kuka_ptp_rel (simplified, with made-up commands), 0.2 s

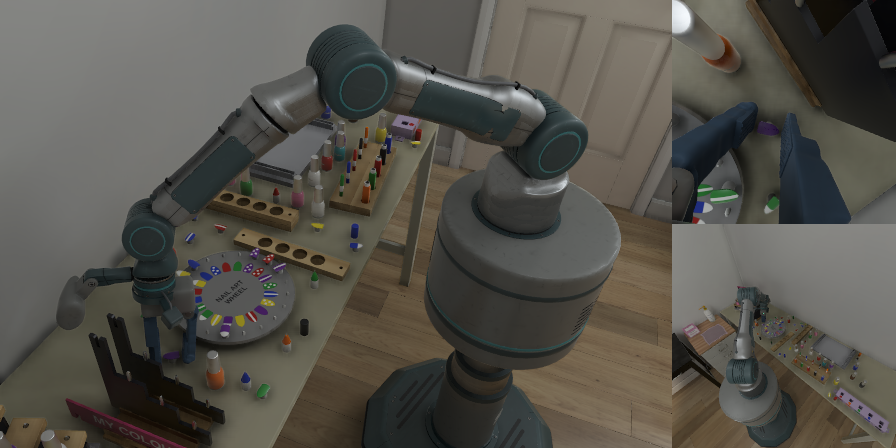R joints -59 60 71 16 45 82, 349 633 822, -12 18 -98, 57 82 8, 34. Torso joints 189. Base. Camera -248 969 1672, 46 -61 -64, -78 -63 5

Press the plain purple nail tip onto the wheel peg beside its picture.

PTP_REL {A1 0.04, A2 0.04, A3 0.17, A4 0.07, A5 -0.20, A6 -0.14}
